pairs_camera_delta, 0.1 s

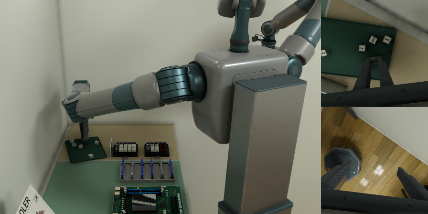R 505 -127 1830, -2 93 38, 89 -16 43, 128. L -377 149 1858, -2 92 38, -60 -31 74, 18. Base. Camera 889, 2 -93 -38

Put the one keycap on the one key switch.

R: position x=+0 y=+0 z=+0 rotation rx=-0.1 ry=+0.0 rz=+0.0 | L: position x=+45 y=-30 z=-25 rotation rx=-0.5 ry=+16.2 rz=+6.6 grip=-3 | base forward=+0 left=+0 turn_left=+0.0
